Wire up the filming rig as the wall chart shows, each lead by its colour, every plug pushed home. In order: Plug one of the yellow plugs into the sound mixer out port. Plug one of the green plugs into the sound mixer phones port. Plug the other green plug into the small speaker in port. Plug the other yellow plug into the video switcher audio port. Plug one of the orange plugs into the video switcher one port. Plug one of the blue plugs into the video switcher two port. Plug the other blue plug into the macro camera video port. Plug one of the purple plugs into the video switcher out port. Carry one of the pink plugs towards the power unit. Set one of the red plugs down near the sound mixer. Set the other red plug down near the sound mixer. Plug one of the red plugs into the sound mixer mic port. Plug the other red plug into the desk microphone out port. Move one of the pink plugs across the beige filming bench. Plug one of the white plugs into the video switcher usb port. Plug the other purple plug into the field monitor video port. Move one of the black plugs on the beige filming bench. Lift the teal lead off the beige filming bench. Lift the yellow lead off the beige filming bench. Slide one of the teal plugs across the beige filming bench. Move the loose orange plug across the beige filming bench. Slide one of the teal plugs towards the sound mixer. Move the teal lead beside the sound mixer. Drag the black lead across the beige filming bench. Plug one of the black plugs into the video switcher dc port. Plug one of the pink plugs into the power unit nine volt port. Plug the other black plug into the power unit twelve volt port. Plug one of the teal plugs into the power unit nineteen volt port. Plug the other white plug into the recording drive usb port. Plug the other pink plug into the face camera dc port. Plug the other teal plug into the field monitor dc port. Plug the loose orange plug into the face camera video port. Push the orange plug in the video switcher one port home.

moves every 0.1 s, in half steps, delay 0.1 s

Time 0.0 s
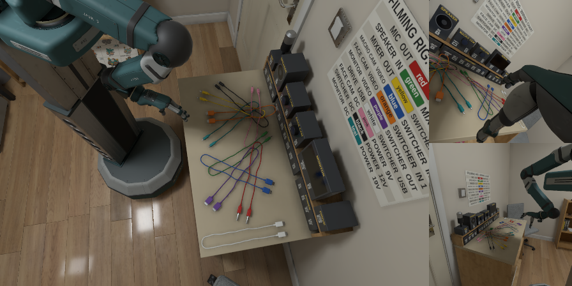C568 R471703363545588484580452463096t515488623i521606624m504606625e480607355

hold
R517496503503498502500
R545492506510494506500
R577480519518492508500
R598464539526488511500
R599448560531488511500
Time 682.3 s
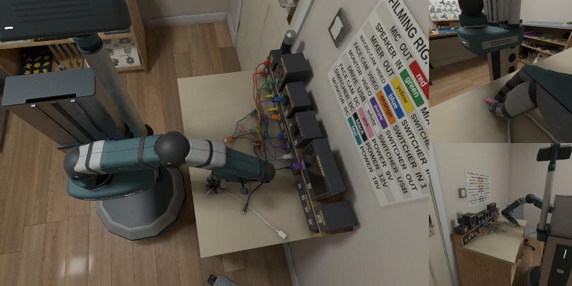C568 R506744302454574451427500568002t516534625i516557626m506543574e478659312

Rt502521491i504480490
Rt501514495i502487495m500500497
Rt500510497i501491497m500500497
Rm500500497
Ri502490496m500500497
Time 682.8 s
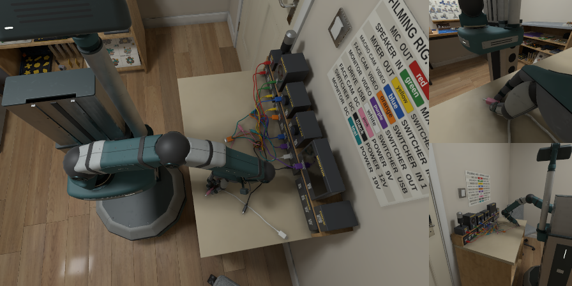C568 R506744302454574451427500568000t516535624i516556625m507544571e478659312

R500490500m500500497
R502472504
R501454505500498500500t501510497m500500497
R499444506
R495436504m500500497
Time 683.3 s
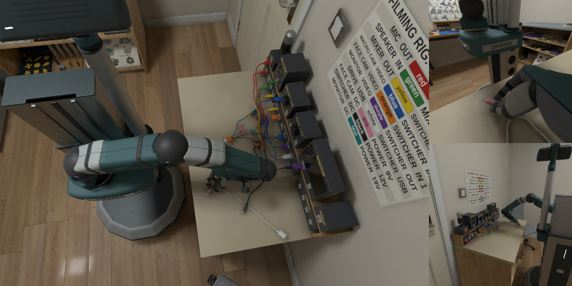C568 R507739303455574451427500568000t515535624i516556625m507544566e477657312

R494428503
R492428502500500500500
R493440500t502510497m500501499
R496460500t502511496i501489496
R497482501t502510497i501491497m500501499
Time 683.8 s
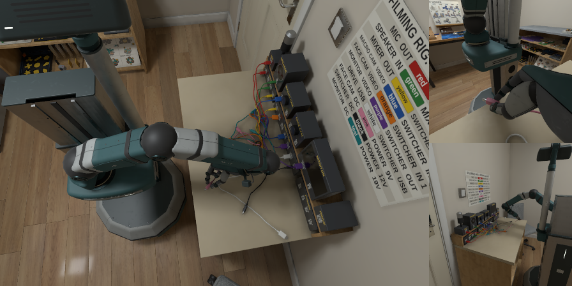C568 R505722304455574450426500567000t515535624i517556625m507544564e471647313

hold
R500500500
hold
hold
hold
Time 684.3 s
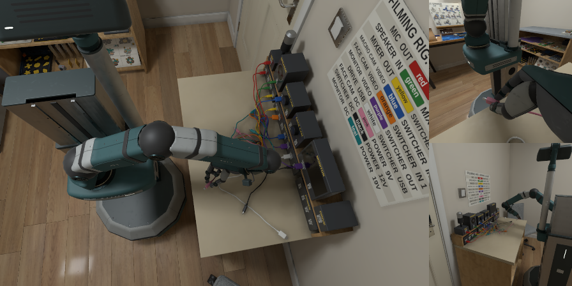C568 R505720303455574450426500567000t516536624i516556625m507545563e470646313

hold
hold
hold
hold
hold
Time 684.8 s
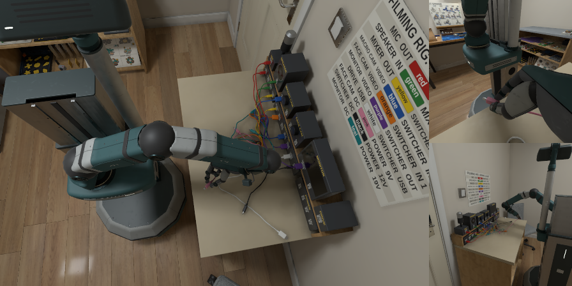C568 R505720303455574450426500567000t516536624i516557625m507545563e470646313

hold
R491508516484508495500
R479516532467516490500
R470522547455524485500
R466526550448530481500t502512496i502487495
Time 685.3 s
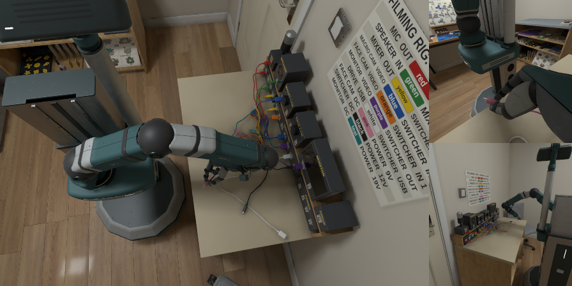C568 R503721306454570445430510571000t516536624i516557625m507545563e469644315

R466528550447536480500t503514495i503485494
R467528548449538480500t502517494i503483493
R467528548451540476500t503519493i504481492
R467526545454542475500t503521491i504478490
R468526544457544475500t503522491i501477489
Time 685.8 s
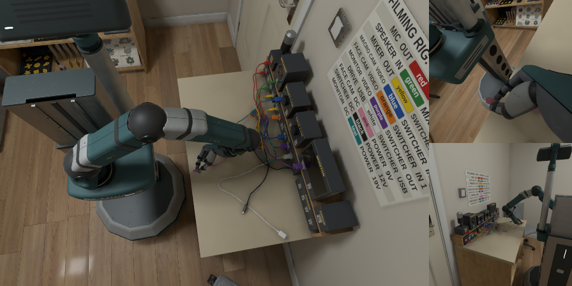C568 R494728320445549432459555573000t516536624i520556625m507545563e464639323

R468526544457546475500t506521491i497477488
R469526542460546474500i502477489
R470524540464546474500
R474518533472540477500
R479512525478532482500
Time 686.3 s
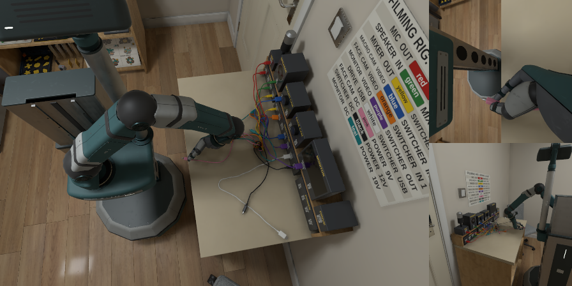C568 R484734333429539441502584554000t516536624i517556625m507545563e458634329

R488508512487520490500
hold
R502500497501500498500t504517494i501484493
Rt504510497i500490496
Ri501491497
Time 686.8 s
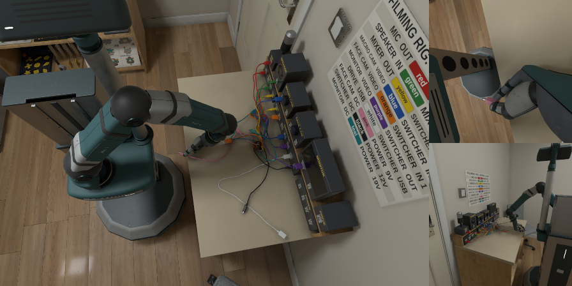C568 R482736337424540449517588544000t516536624i516556625m507545563e455632330

hold
Rt501511497
hold
B496500500
B485500500
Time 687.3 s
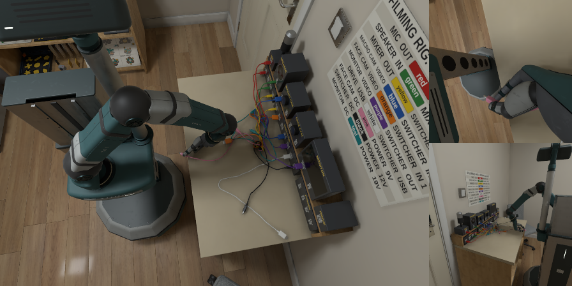C568 R482736337424540449517588544000t518536624i516557625m507545563e455632329

Rt500510497i502489496 B470500500
B456500500
B446500500
B441500500
B442500500
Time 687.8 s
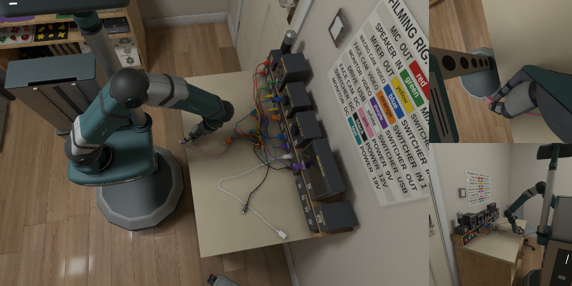C568 R479736353424540449517588544000t518536624i516557625m507545563e452632346

B447500500
B458500500
B473500500
hold
hold
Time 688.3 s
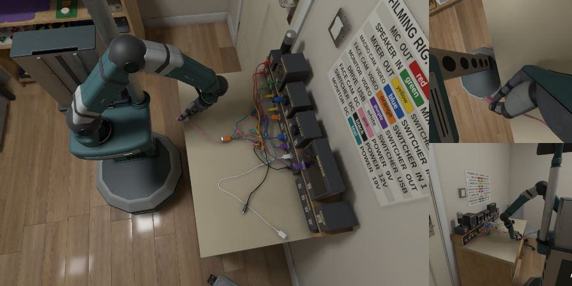C568 R475736378424540448517588544000t518536624i516557625m507545563e448632370

R499500497
hold
hold
Rt500510497i502489496
hold
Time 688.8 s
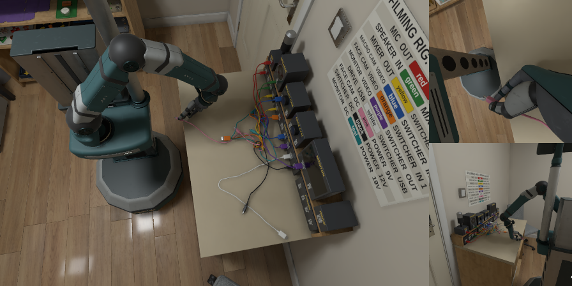C568 R475736378424540448517588544000t518536624i516557625m507545563e448632370

hold
hold
hold
hold
hold
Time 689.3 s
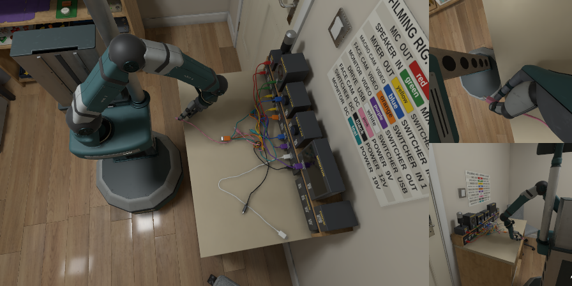C568 R475736377424540448517588544000t517536624i517557625m507545563e448632370

hold
hold
B508500500
B523500500
B539500500
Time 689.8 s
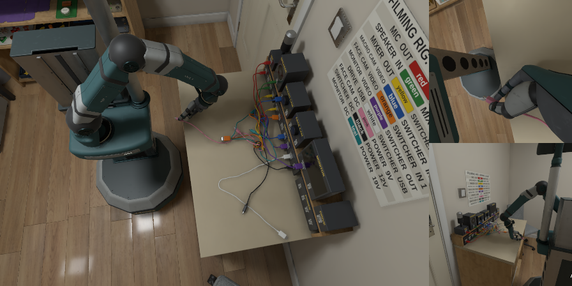C568 R475736376424540448517588544000t517536624i517557625m507545563e448632369

B548500500
Rt499510497 B550500500
B543500500
B529500500
hold
